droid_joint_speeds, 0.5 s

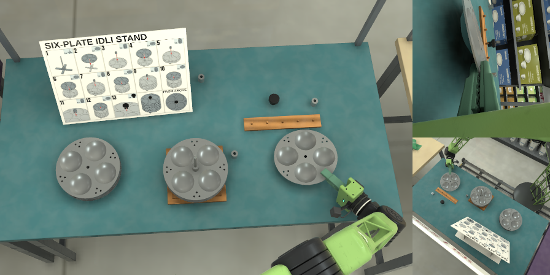R joints 9 85 54 74 88 -50, 1064 78 44, -4 98 -21, 0 21 98, 2. Torso joints 873. Base. Camera 502 -48 1497, 23 27 -93, 79 -62 1

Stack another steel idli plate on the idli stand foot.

[0.00, -0.08, 0.14, 0.22, 0.28, -0.06, 1.00, 0.000, 0.000, 0.000, 0.000]
